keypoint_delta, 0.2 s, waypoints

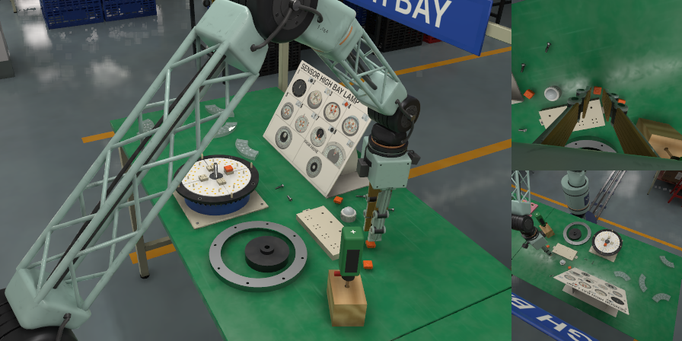R 296 849 1039, -2 100 1, 9 1 -100, 30. Camera 913, 0 54 84, 100 1 0

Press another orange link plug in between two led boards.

R498505502504501498504500498
